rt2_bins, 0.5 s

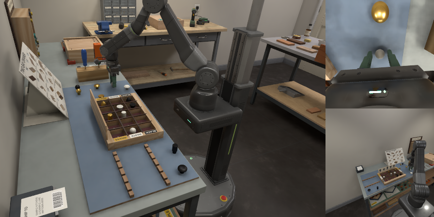R 452 -379 34, 0 0 -100, -1 -100 0, 44. Base. Camera 781 896 660, -40 -75 -52, -90 44 6

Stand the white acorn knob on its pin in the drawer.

0 128 128 128 129 129 128 255 128 128 128
